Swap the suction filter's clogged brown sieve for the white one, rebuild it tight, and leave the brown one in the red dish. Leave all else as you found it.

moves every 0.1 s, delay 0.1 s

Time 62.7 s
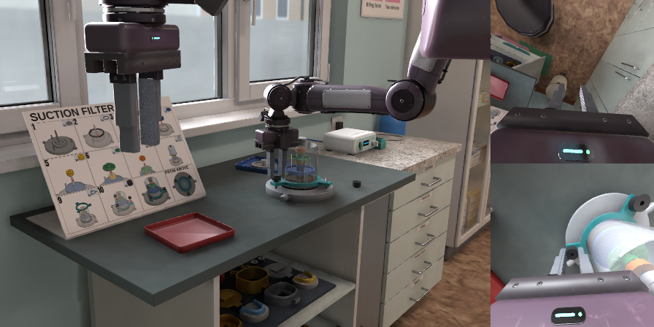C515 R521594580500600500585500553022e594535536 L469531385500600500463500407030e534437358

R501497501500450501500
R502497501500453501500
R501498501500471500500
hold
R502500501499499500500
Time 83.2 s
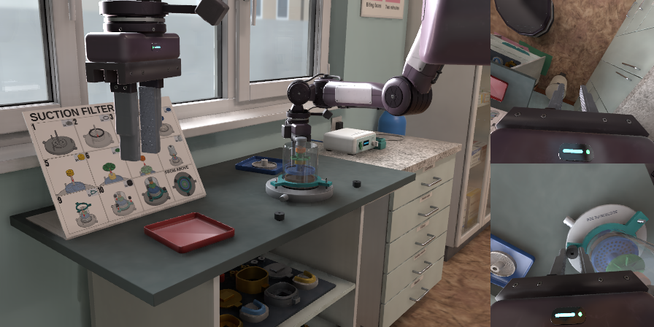C515 R538594610500600500529500404024e596534549 L469533385500600500463500407030e534440358

R502499502500449500500
R502499502500448501500e501494513
R502499502500448501500e501497507
R502499502501449500500e501499504
R502499502501449501500e501500501
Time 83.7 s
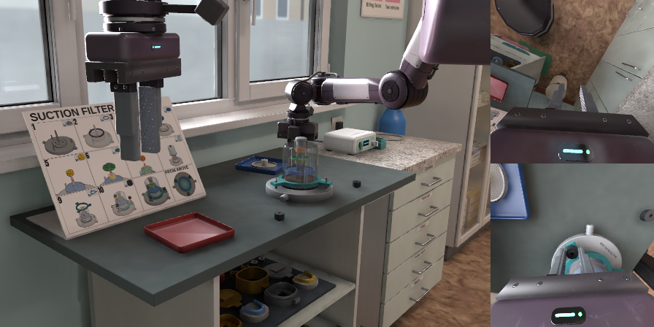C515 R538594610500600499596500471024e595531555 L469533385500600500463500407030e534440357

R502499502501452501500e501499502
R502499502500470501500
hold
hold
R502499502501500500515
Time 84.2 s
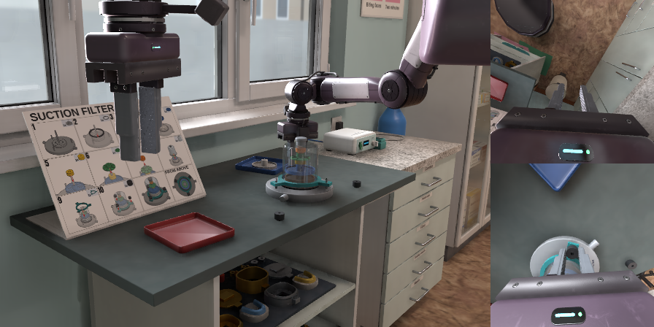C515 R538594610500600499594500535024e596531556 L469533385500600500463500407030e534440357

R502499502501500500508
R502499502500500501500
hold
hold
hold
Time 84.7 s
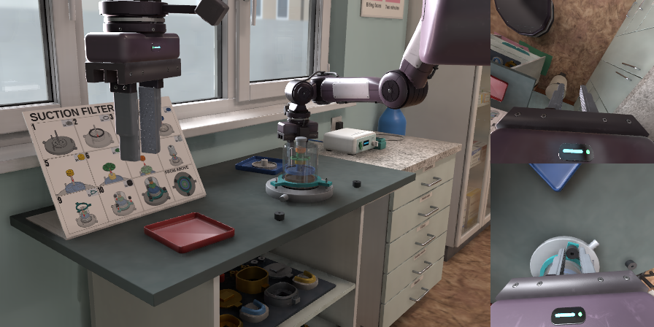C515 R538594610500600500594500535032e596531556 L469533385500600500463500407030e534440358

R501499500500504500500
R500495501500523500500
R500491502500543500500
R501492502500552500500
R502496502500554500500
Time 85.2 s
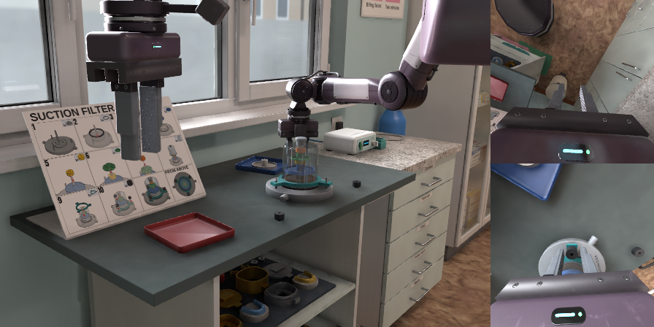C515 R538592611500600500600500490032e594533551 L469533386500600500463500407030e534440358

R502498501500554499500
R501499501500554499500
R501500500501553500500
R501500500501553500500
R501500500500554500500
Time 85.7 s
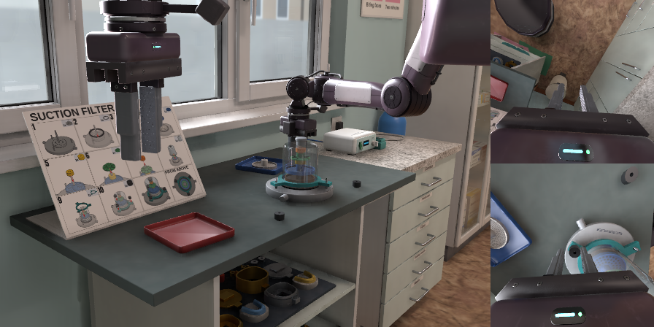C515 R538592612500600500550500413032e595535545 L469533385500600500463500407030e534440358

R501500500500553500500
R501500500500553500500
R501499501500554500500
R502500501500553499500
R502500500500553499500
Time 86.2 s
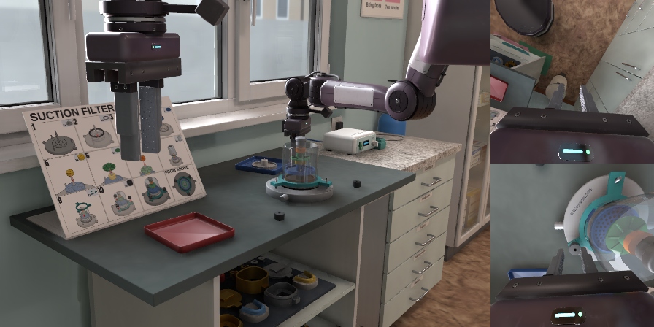C515 R538591612500600500450500413032e596536542 L469533385500600500463500407030e534440358

R501500500500554500500
R501499500500554500500
R501499500500553500500
R501500501500553500500
R501500500500554500500
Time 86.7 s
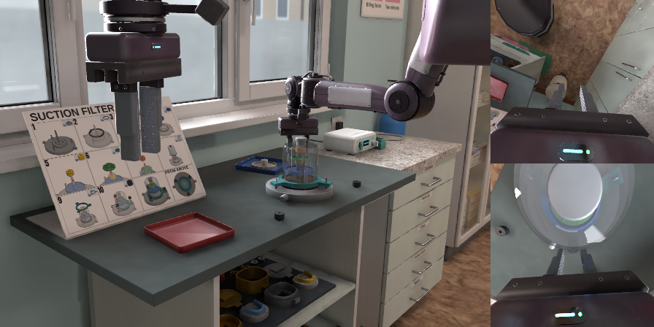C515 R538591612500600500400500500032e595536542 L469533385500600500463500407030e534440358

R501499500500554500500
R501499501500554499500
R501500501500553499500
R501500500500553500500
R501500500500554500500
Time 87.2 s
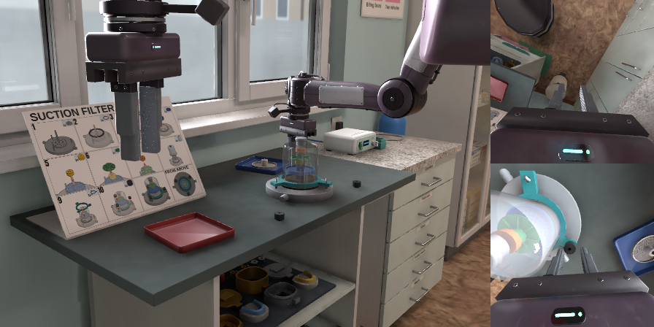C515 R538592612500600500450500586032e591534545 L469533385500600500463500407030e534440358

R501499500500554500500
R502499500500553499500
R502500499500553499500e489495502
R501502498500553500500e496499498
R502506497500554500500e494499495
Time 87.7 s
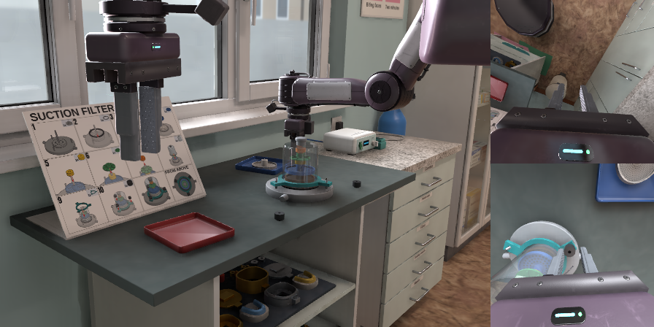C515 R538592611500600500559500581032e585531546 L469533385500600500463500407030e534440357

R502507497500550500500e493499494
R501505498500530500500e495499496
R501502500500510500500e497499500
hold
R501499500
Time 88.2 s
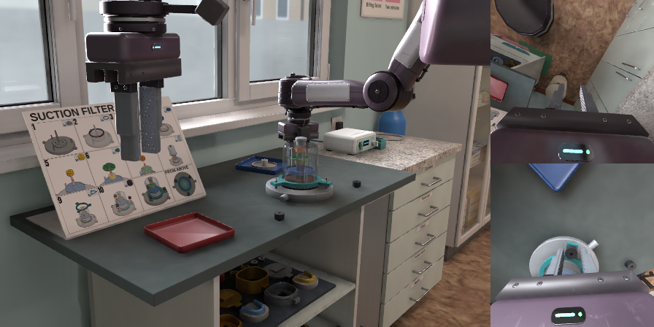C515 R538594610500600500594500535032e583531544 L469533385500600500463500407030e534440357

R501499500500499500480
hold
R501499501500500500500
R501499501
hold
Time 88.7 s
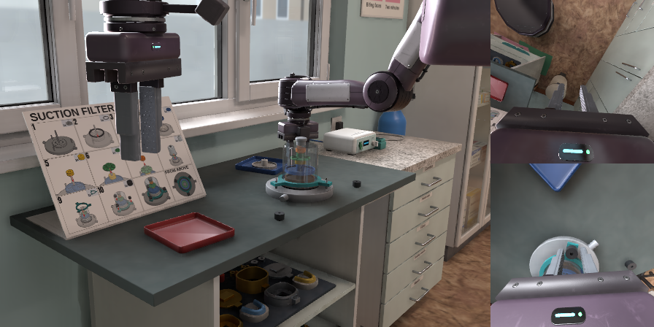C515 R538594610500600500594500535025e583531544 L469533385500600500463500407030e534440357

hold
R502500500500496500500
R502500501500477500500
R502500501500457500500
R502500501500449500500
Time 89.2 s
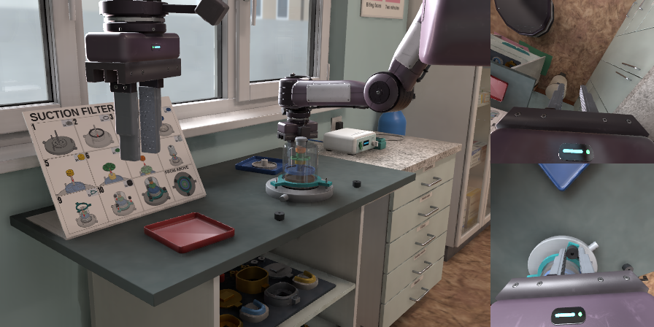C515 R538594610500600500582500557024e586533544 L469533385500600500463500407030e534440357

R503500501500447500500
R503500501500447500500
R503500501500447500500
R503500501500446500500
R503500501500447500500
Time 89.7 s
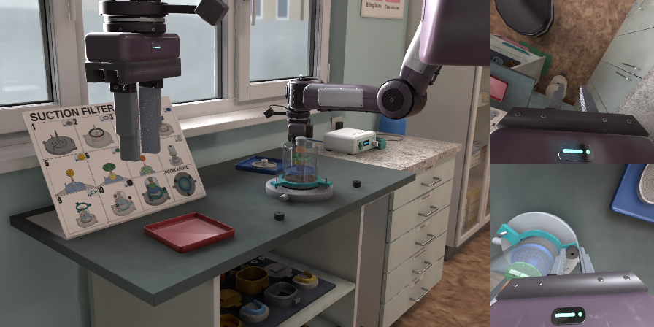C515 R538594610500600500505500600024e592535542 L469533385500600500463500407030e534440358

R503500502500447500500
R503500502500446500500
R503500502500447500500
R503500502500447500500
R502500502500447500500
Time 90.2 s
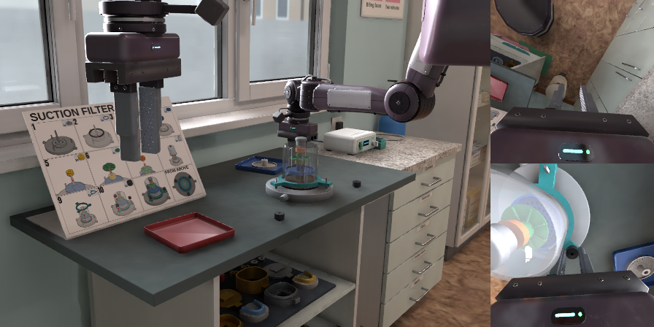C515 R538594610500600500417500556024e595537541 L469533385500600500463500407030e534440358

R502500502500447500500
R502500502500446500500
R502500502500446500500
R502500502500447500500
R502500502500447501500e499496510
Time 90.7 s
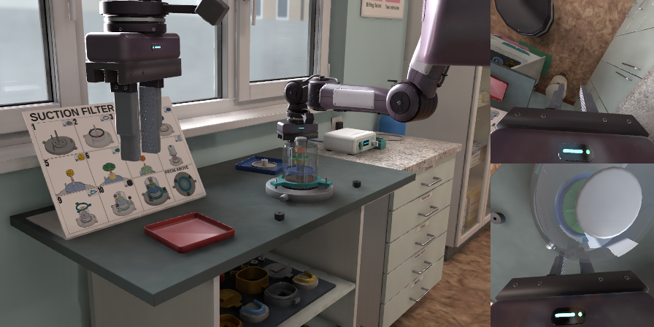C515 R538594610501600500409500458024e597537542 L469533385500600500463500407030e534440358

R502500502500447501500
R502500502500447500500
R502500502500447500500
R501500502500446500500
R501500502500446500500
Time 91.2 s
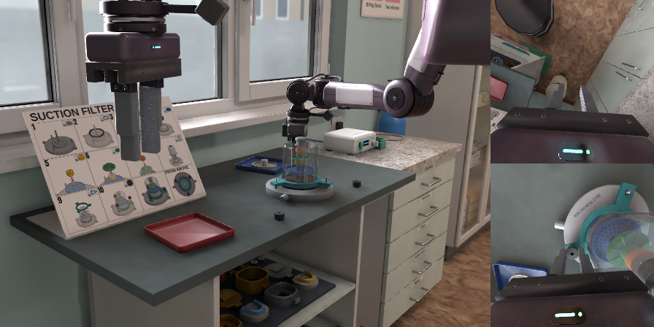C515 R538594610500600500498500400024e596534548 L469533385500600500463500407030e534440358

R501500502500447501500
R501500502500447501500
R501500501500446500500e501492518
R502500501500447500500e501496510
R502500501500447500500e500499503
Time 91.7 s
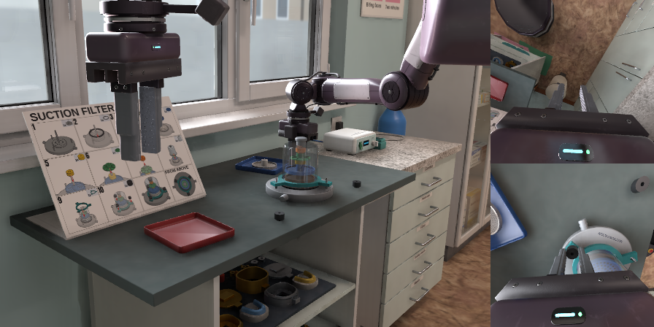C515 R538594610500600500584500446024e595531555 L469533385500600500463500407030e534440358

R502499501500446500500e500500500
R502499501500446501500e500500500
R502498501500447501500e499499501
R502498501500447501500e499499502
R502497501500447501500e499499502
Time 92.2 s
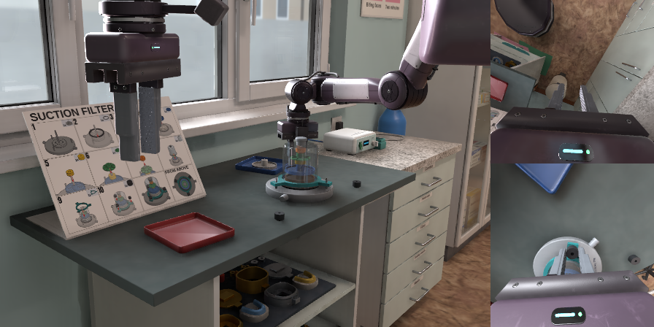C515 R538594610500600500594500535024e595531555 L469533385500600500463500407030e534440357

R502498501500451500500e499499501
R502499501500470500500
R502499501
R502499501501499500500
hold
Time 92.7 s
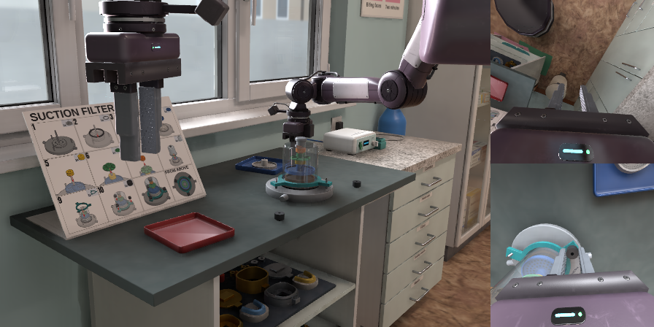C515 R538594610500600499550501586024e595531555 L469533385500600500463500407030e534440357

hold
R502493501500503500500e493502494
R502488502500509500500e489503488
R502490505500524499500e493502490
R501496506500538499500
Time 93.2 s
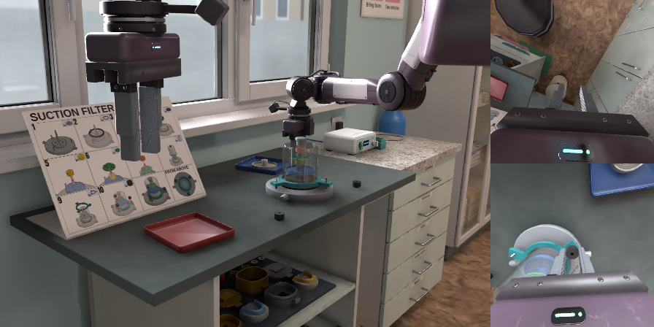C515 R538591611499600500555500583024e593532552 L469533385500600500463500407030e534440358

R501499507500547500500
R501500508500551500500
R502500508501551500500
R506500507501549500500
R519502508500547500500
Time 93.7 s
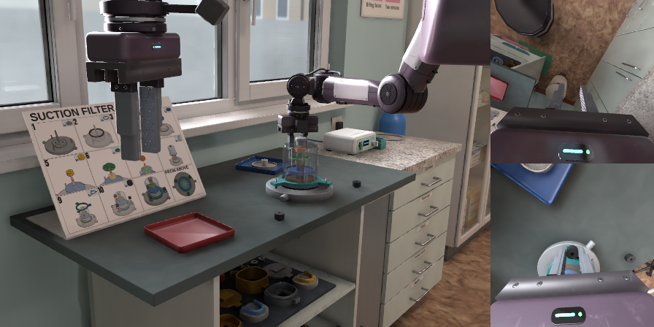C515 R539590615500600500600500500024e594534548 L469533386500600500463500407030e534440358

R532505509500546500500
R542507509500548500500
R547508508500551500500
R548509506500551499500
R549509506500552499500
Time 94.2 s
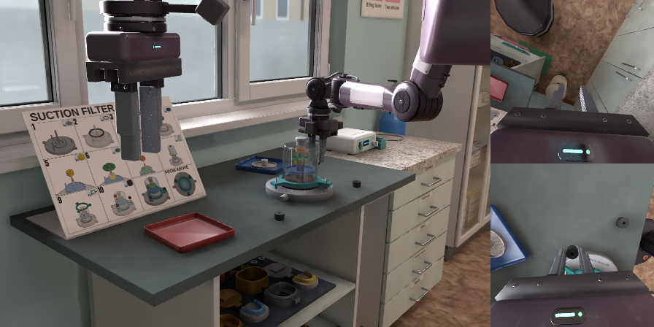C515 R556593619499600500566501425024e601537542 L469533385500600500463500407030e534440357

R548509507500552499500
R547508507500551499500
R543508506500546500500
R537509505500538500500
R524511503500525499500
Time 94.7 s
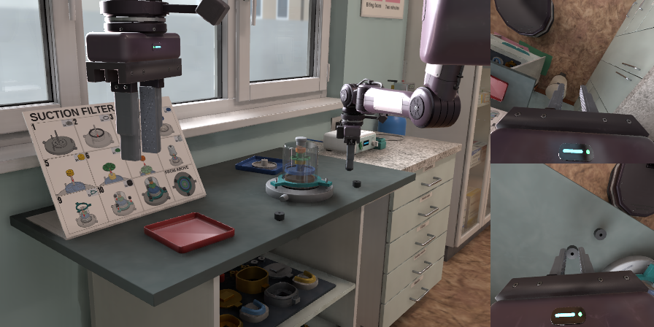C515 R584599622499600500467500406024e609540535 L469533385500600500463500407030e534440358

R512513502500513499500
R505515501
R502514500500501500500
R501508500
hold
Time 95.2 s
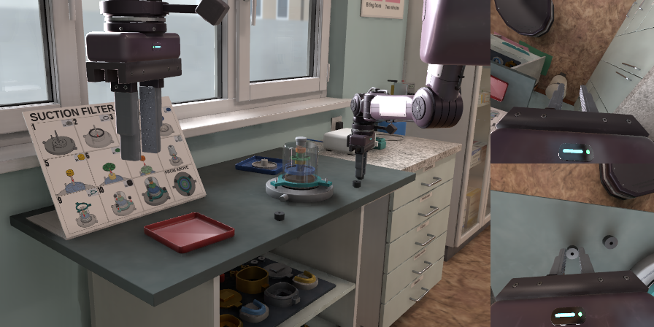C515 R589606623500600500450500414024e609539536 L469533386500600500463500407030e534440358

hold
hold
R501501500500500500522
hold
hold
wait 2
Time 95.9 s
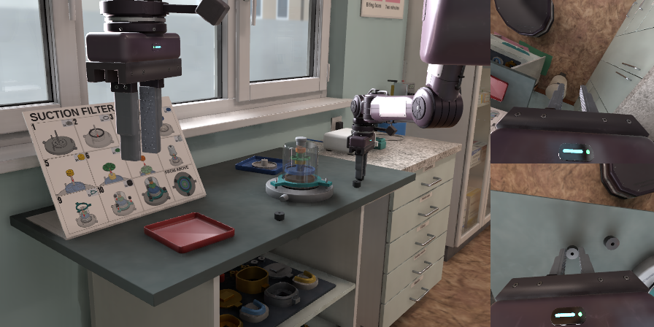C515 R589606623500600500450500414029e609539536 L469533385500600500463500407030e534440358

hold
hold
hold
R500497500 L502497500
R500491500e498492500 L502491500e498491501
R501484500e498483500 L501483500e498483501
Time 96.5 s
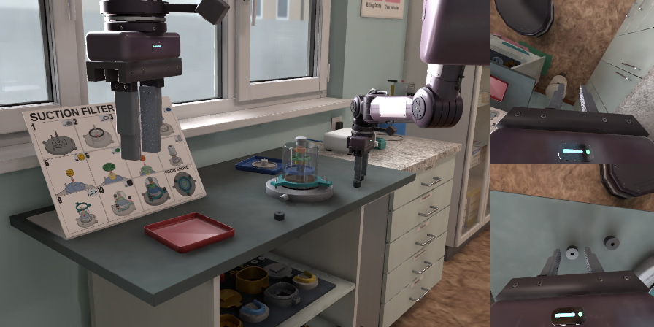C515 R589606623500600500450500414046e609540536 L469532385500600500463500407030e534439358

R501478500e499479500 L501477500e498478501
R501475500e500479500 L502475500e499477502
R501477500e501480501 L502476500e499478502
R501481500e500480501 L502479500e498480501
R502481500e500480501 L502480500e498479501
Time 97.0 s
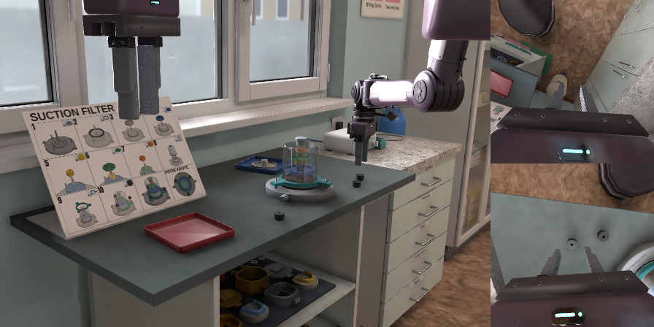C515 R589593623500600500450500414046e609527535 L469519386500600500463500407030e534426358

R501481500e500480501 L502481500e498479502
R501486500e499480502 L502485500e497482501
R501494501e499488502 Le497490501
hold
L501499500
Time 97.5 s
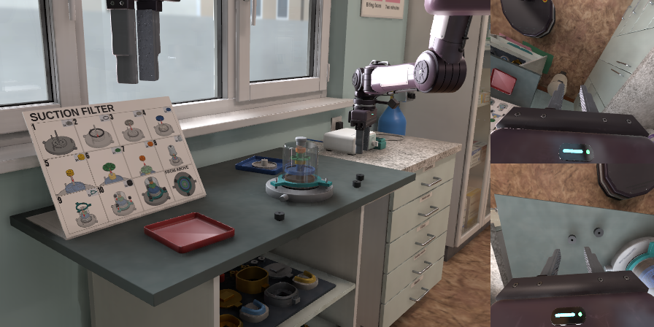C515 R589586623500600500450500414046e609519536 L469513386500600500463500407030e534419358

hold
hold
R495496495500509500500
R487493490500519500500
R478489485500529500500
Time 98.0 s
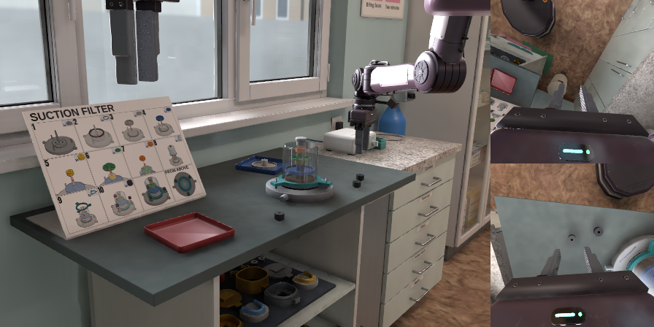C515 R588586622500600500445500417046e608520535 L469512386500600500463500407030e534419358

R472486481500539500500
R468485478500545500500
R467485477500547500500
R466484477500548500500
R466483477500548500500
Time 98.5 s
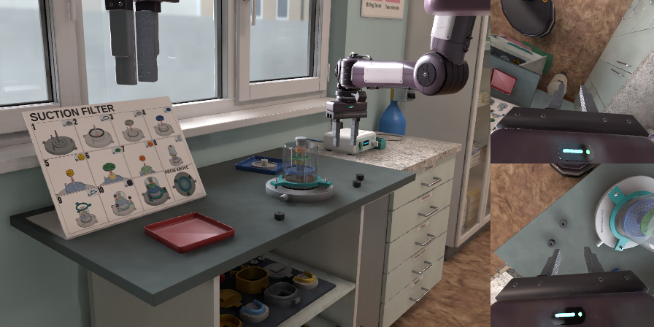C515 R571578612500600501403501477046e608520531 L469513385500600500463500407030e534419358

R467484477500548501500
R467484477500549501500
R466484477499549500500
R466484478499548500500
R470486480500544500500e491494518
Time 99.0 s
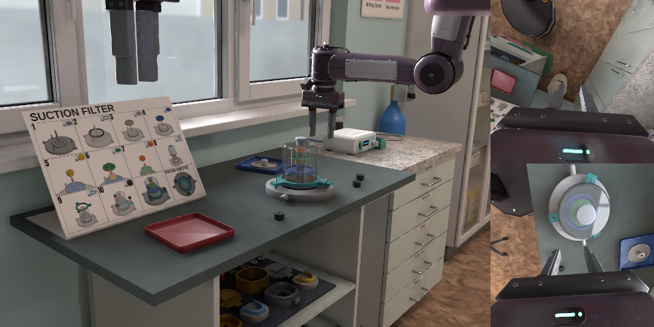C515 R551569598501600501424500565046e609519540 L469513385500600500463500407030e534419358

R475488483500538501500e491497507
R483493488499529501500e491499501
R491499494499519501500
R497501497500509500500
hold
